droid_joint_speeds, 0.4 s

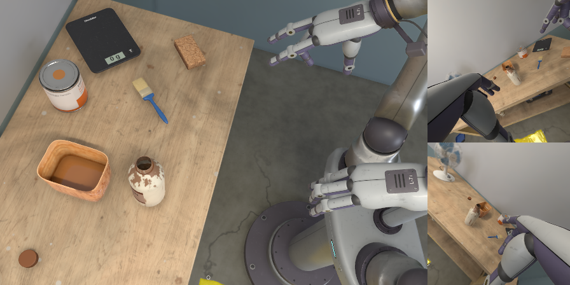R joints -53 -5 85 -43 92 47, 336 -205 1295, 0 0 -100, 99 -10 0, 101, tips 16 -13 136, 32 146 119, 5 63 138, -21 148 118. L joints -67 4 82 -39 91 53, 314 65 1296, 0 0 -100, -99 10 0, 106, tips 17 12 136, 28 -115 137, 6 -116 138, -18 -116 134. Camera 617 239 1901, -10 -41 -91, -99 3 10

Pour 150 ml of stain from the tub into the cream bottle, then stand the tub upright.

[0.30, 0.09, 0.04, 0.12, -0.45, -0.28, 0.05, 0.000, 0.000, 0.000, 0.000, 0.000, 0.000, 0.000, 0.000, 0.000, 0.000, 0.000, 0.000, 0.00, 0.00, 0.00, 0.00, 0.00, 0.00, 0.00, 0.000, 0.000, 0.000, 0.000, 0.000, 0.000, 0.000, 0.000, 0.000, 0.000, 0.000, 0.000]
